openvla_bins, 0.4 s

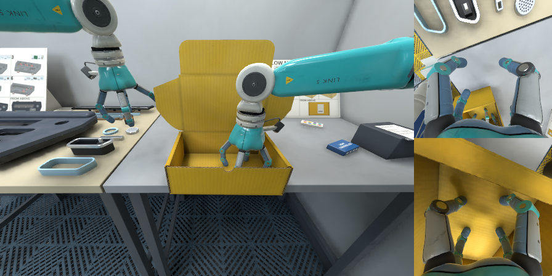R 94 78 384, -1 88 48, -44 42 -79, 76, tips 0 -45 123, 45 0 123, 0 45 123, -45 0 123. L -215 -63 401, 1 82 57, -45 -50 74, 76, tips 0 45 124, 44 0 123, 0 -45 123, -90 0 112. Base. Head 0 29. Camera 1088, 0 -88 -48

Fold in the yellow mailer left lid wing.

128 128 128 128 128 128 154 128 128 128 128 128 128 128 126 128 128 128 128 135 141 104 128 134 134 154 128 128 128 128 128 128 128 128 128 127 128 127 128 128 128 128 128
